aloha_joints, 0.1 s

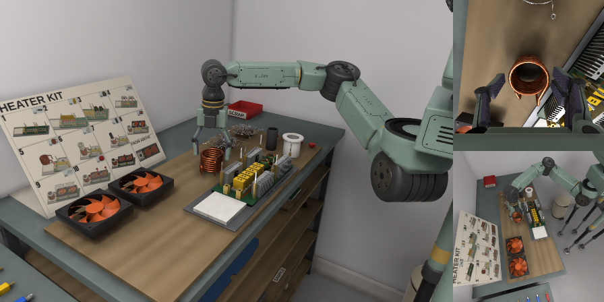R joints 51 109 -88 93 -71 90 106, 754 -24 72, 0 0 -100, -90 -45 0, 86. Torso joints 618. Base. Camera 203 724 514, 50 -75 -42, -82 -57 4
[0.894, 1.900, -1.543, 1.632, -1.239, 1.578, 1.852, 0.72, 0.618, 0.000, 0.000, 0.000]

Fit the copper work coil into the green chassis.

[0.894, 1.900, -1.543, 1.631, -1.239, 1.578, 1.852, 0.51, 0.618, 0.000, 0.000, 0.000]
